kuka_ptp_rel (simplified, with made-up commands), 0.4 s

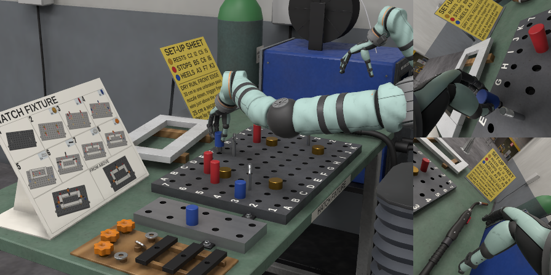R joints 19 59 31 122 113 -137 73, 407 -438 189, 0 0 -100, 100 -8 0, 81, tips 13 -10 103, 18 89 104, 3 90 105. L joints 79 20 -51 54 74 -70 37, 668 5 52, 0 0 -100, -88 48 0, 21, tips 13 -23 104, 18 -57 105, 3 -55 105. Torso joints 250. Base. Camera -166 1516 623, 48 -82 -32, -86 -50 0

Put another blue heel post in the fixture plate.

L: PTP_REL {A1 -0.23, A2 -0.20, A3 -0.02, A4 -0.63, A5 -0.21, A6 0.65, A7 -0.66}
L: GRIP(5.6)
